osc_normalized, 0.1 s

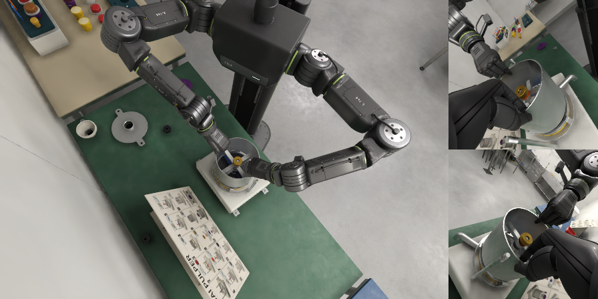R 396 63 997, 1 -1 -100, 10 99 -1, 0, tips 13 35 104, 14 43 105, 6 38 53, -9 36 47, -18 35 43. L 410 215 1000, 0 0 -100, 10 100 0, 0, tips 13 -36 104, 14 -44 105, 6 -38 52, -9 -36 47, -18 -35 43. Base. Camera 711 188 1844, -35 -12 -93, -49 87 7

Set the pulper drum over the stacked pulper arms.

[0.005, 0.005, -0.027, 0.000, 0.000, 0.000, 0.99, 0.000, 0.000, 0.000, 0.000, 0.000, 0.000, 0.000, 0.000, 0.000, 0.000, 0.000, 0.000, 0.000, 0.000, 0.000, 0.000, 0.003, -0.025, 0.000, 0.000, 0.000, 0.99, 0.000, 0.000, 0.000, 0.000, 0.000, 0.000, 0.000, 0.000, 0.000, 0.000, 0.000, 0.000, 0.000, 0.000, 0.000, 0.000, 0.000, 0.000]
